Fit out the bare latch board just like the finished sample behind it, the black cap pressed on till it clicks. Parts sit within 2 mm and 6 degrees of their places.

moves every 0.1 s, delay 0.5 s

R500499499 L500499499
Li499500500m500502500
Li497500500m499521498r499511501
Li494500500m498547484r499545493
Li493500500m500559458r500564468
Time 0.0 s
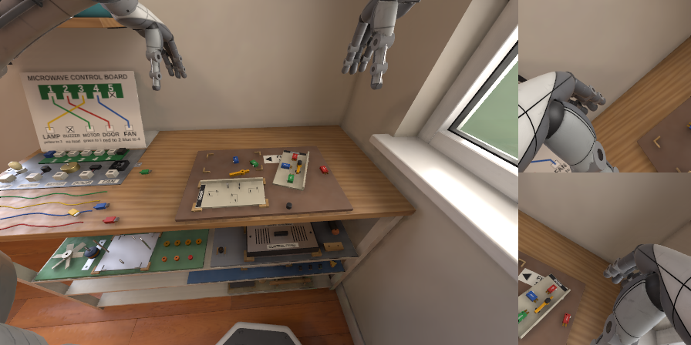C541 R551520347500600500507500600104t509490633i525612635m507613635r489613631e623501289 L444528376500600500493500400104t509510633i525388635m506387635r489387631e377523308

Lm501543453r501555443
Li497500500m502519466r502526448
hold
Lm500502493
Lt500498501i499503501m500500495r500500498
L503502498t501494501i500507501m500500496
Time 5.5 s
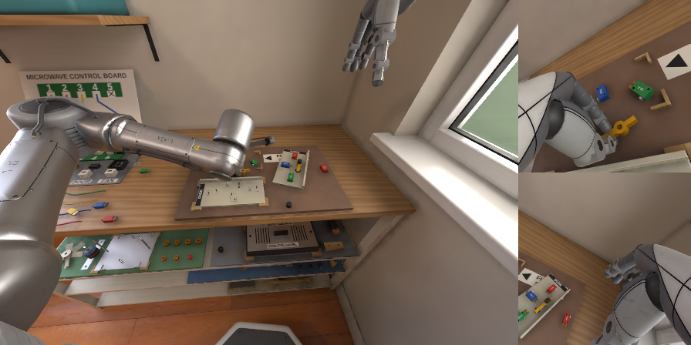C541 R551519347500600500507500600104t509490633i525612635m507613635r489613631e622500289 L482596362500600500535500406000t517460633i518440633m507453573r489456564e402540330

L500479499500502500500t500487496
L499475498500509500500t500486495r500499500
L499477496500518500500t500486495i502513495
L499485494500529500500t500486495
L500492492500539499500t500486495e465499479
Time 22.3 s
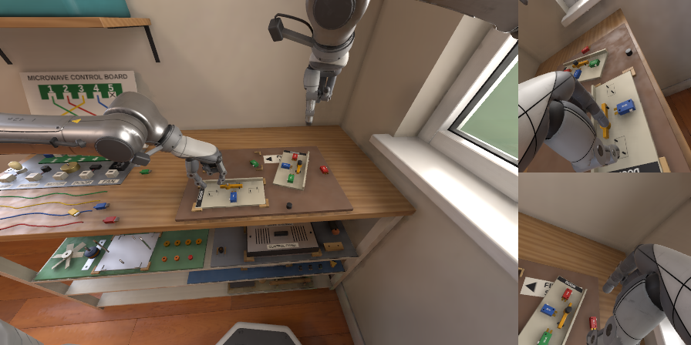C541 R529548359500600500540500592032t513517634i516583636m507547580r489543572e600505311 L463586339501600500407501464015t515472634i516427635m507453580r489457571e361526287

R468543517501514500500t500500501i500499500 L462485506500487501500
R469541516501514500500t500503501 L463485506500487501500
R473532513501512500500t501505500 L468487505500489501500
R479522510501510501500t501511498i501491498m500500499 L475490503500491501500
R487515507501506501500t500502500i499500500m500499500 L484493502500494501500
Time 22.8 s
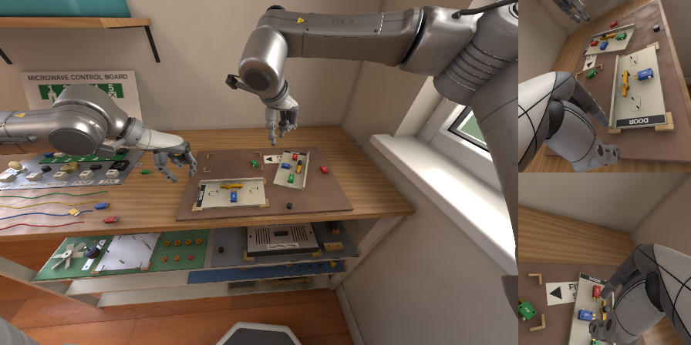C541 R513568367500600499561500579018t515526634i517574635m507547580r489543572e580510321 L445582342500600500416501445015t515472634i516427635m507453580r489457571e356523273

R494512504501503501500t500505499i500496499m500500499 L493495501
R498507501t499496501i499504501m500500501 L498497500500499500500
R500503499
R501500499500500500500
R501499499
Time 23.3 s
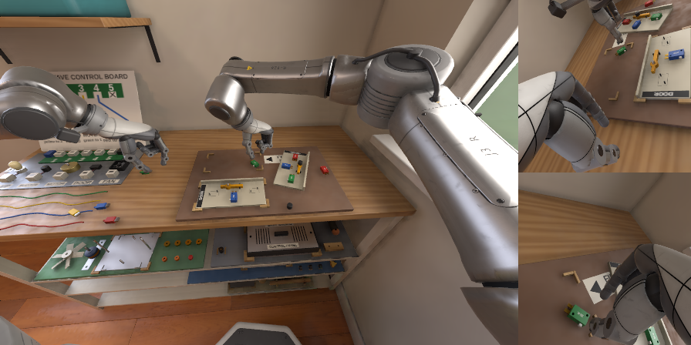C541 R498588376500600499579500562011t515531634i517569634m507547580r489543571e556523328 L426575345500600500431500428015t515472634i516427635m507453580r489457571e353520259

hold
hold
hold
R502498498
L502499499
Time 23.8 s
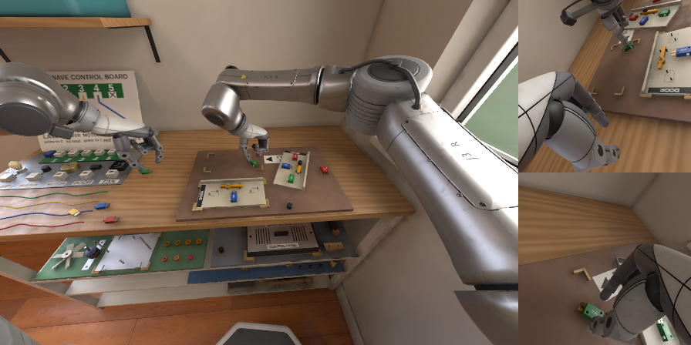C541 R496591376500600500580500561014t515529634i517572635m507547580r489543571e555525328 L424574346500600500432500427015t515472634i516427635m507453580r489457571e353520258

hold
hold
hold
R501507499
R500515499
R500516499
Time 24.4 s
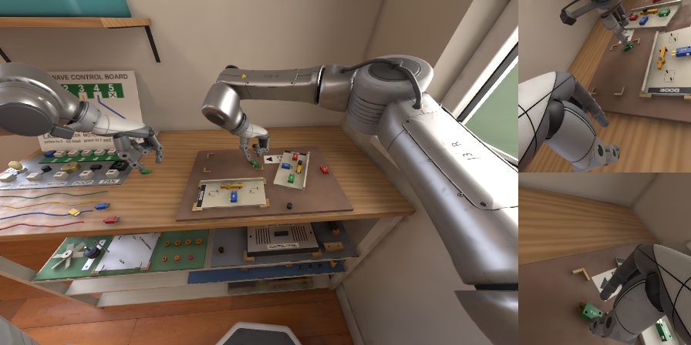C541 R497591376500600500580500561015t515529634i517572635m507547581r489543571e555525328 L425574346500600500432500427015t515472634i516427635m507453580r489457571e353520258

R501511500501501500500
R501505499
L501498498
R501500499
hold
Rt501503500i500499500
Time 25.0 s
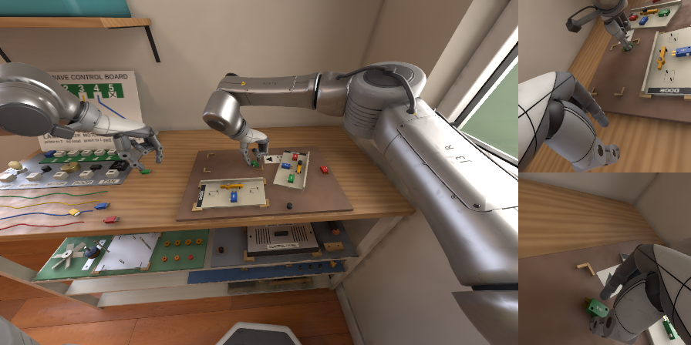C541 R496596376500600500580500561015t515529634i517572635m507547581r489543571e554527328 L425574346500600500432500427015t515472634i516427635m507453580r489457571e353520258

R501499499t501506500i500496500
hold
R501499499500499500500t501506500i500496500
Rt501505500i500495500
Rt501505500
Rt501506500i500497500
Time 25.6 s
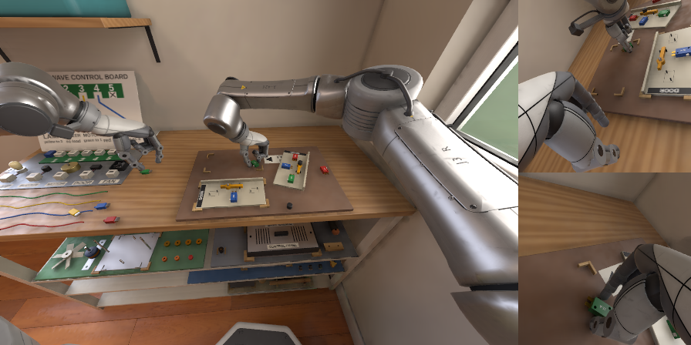C541 R496597376500600500580500560014t515529634i517572635m507547581r489543571e554528329 L425574346500600500432500427015t515472634i516427635m507453580r489457571e353520258

Rt501505498i501496498m500500499
Rt501511496i502489496m500500497r500501498
R501498499t502517494i503483494m500500496r500500497
R501488499t501517494r500500497
R501478496500498500500t501517494m500500497r500500497
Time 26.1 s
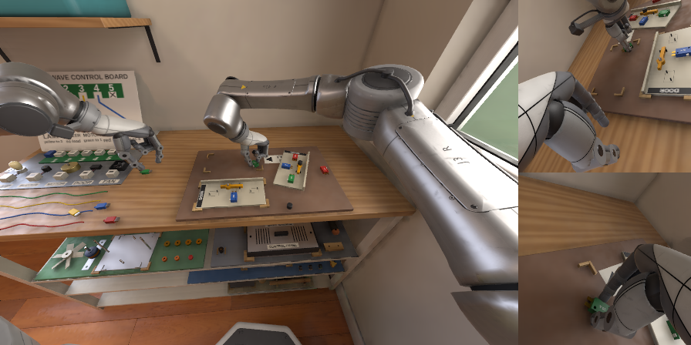C541 R496597376500600500580500561006t516535635i517567636m507547580r489543571e554528329 L425574346500600500432500427015t515472634i516427635m507453580r489457571e353520258

R501474488500491500500t501517494m500500497r500500497
R501477478500483500500t501516494m500500497r500500497
R501485465500472500500t501516494m500500497r500501497
R501493454500464500500t501516495m500500497r500501497
R502498448499459500500t501516495m500500497r500501497
